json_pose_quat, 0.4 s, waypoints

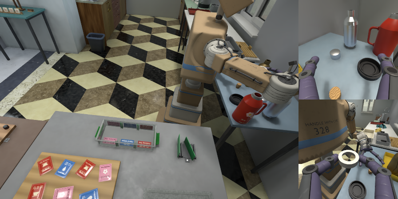R 320 -159 1113, -53 81 -24, 84 55 0, 39, tips 0 -27 146, 0 28 147. L 360 53 933, 65 -70 -30, -73 -68 3, 126, tips 0 74 146, 0 -74 146. Base. Camera -140 -1021 1552, -14 69 -71, 97 26 6
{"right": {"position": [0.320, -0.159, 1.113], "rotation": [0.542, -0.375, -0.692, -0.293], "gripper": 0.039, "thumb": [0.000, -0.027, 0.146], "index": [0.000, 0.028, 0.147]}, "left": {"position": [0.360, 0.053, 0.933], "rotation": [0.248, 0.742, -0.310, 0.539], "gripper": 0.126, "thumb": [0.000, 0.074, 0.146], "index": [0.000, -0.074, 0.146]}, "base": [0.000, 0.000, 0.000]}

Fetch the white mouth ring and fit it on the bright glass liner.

{"right": {"gripper": 0.025, "thumb": [0.000, -0.019, 0.143], "index": [0.000, 0.015, 0.143]}, "left": {"position": [0.359, 0.053, 0.933], "thumb": [0.000, 0.075, 0.146]}, "base": [0.012, 0.003, 0.009]}
